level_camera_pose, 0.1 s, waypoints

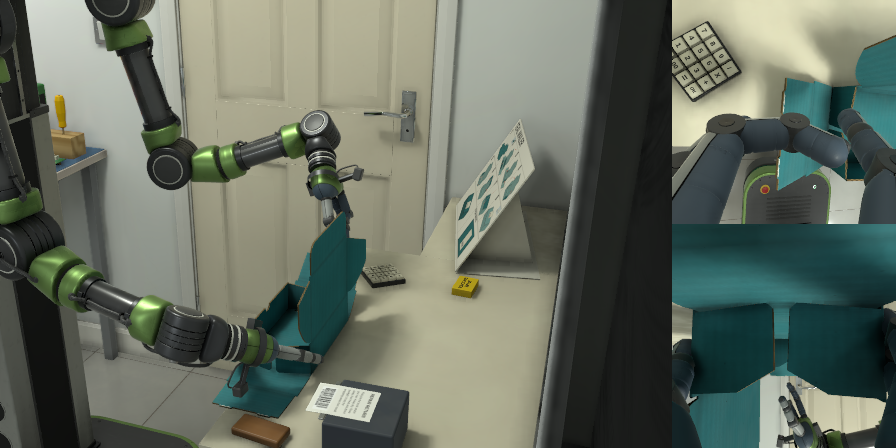R -98 754 1180, 34 58 74, -93 8 36, 126, tips 0 -77 144, 12 74 145, -12 73 144. L 25 645 1468, 35 89 -28, -33 -17 -93, 41, tips 0 53 150, 12 22 97, -12 -31 147. Base. Camera 1563, 0 39 92, 100 -1 0
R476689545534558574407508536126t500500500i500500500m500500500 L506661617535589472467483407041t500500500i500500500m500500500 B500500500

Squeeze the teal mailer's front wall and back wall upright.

R475690545532559574406508535118t500531508i500458505m500486504 L505661622533589468468479408041i500500499
